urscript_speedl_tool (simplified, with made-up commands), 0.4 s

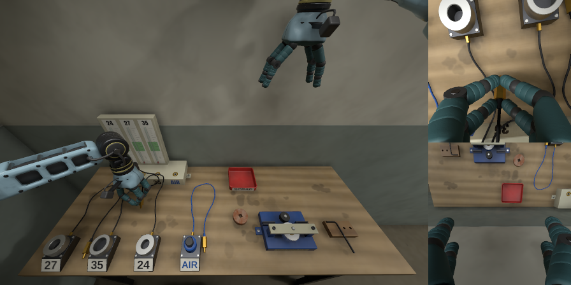R 199 124 396, 0 100 0, -100 0 -1, 112, tips 19 -66 131, 19 66 131, -19 66 131, -19 -66 131. L -271 483 253, 4 98 -18, -99 7 15, 0, tips 19 7 131, 19 -6 130, -19 -10 131, -19 10 131. Base. Camera 581, 0 66 75, 100 0 0

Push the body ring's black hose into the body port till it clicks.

right: speedl(in_tool([0.000, 0.000, 0.000, 0.00, 0.00, 0.00]), a=5)
right: rq_move(0)
right: set_thumb([0.000, 0.000, 0.000])
right: set_index([0.000, 0.000, 0.000])
right: set_middle([0.000, 0.000, 0.000])
right: set_ring([0.000, 0.000, 0.000])
left: speedl(in_tool([-0.104, 0.003, -0.043, 0.01, -0.67, 0.17]), a=5)
left: rq_move(255)
left: set_thumb([0.000, 0.000, 0.000])
left: set_index([0.000, 0.000, 0.000])
left: set_middle([0.000, 0.000, 0.000])
left: set_ring([0.000, 0.000, 0.000])
set_base([0.000, 0.000, 0.000])
